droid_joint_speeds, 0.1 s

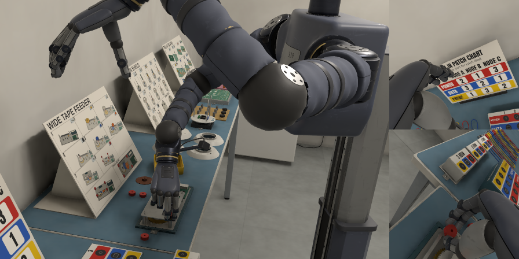R joints 48 34 -87 102 65 -43 -23, 383 -8 50, -1 0 -100, 5 100 0, 13, tips 14 32 124, 24 61 125, 6 60 125, -10 41 58, -21 41 52. L joints 92 51 -58 103 70 -98 44, 561 254 502, 0 0 -100, -100 0 0, 96, tips 15 12 123, 21 -106 124, 4 -106 125, -13 -107 122, -28 -104 102. Torso joints 862. Base. Camera 475 1068 699, -12 -93 -35, -99 10 7

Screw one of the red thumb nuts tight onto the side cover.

[-0.89, -0.05, 0.63, 0.51, -2.17, -0.53, 2.43, 1.00, -0.002, -0.010, 0.002, 0.000, 0.000, 0.000, 0.000, 0.015, 0.011, 0.000, 0.000, 0.000, 0.000, 0.000, 0.000, -0.01, 0.00, 0.00, -0.02, 0.00, 0.01, -0.01, 0.00, 0.000, 0.000, 0.000, 0.000, 0.000, 0.000, 0.000, 0.000, 0.000, 0.000, 0.000, 0.000, 0.000, 0.000, 0.000, 0.001, 0.000, 0.000, 0.00]
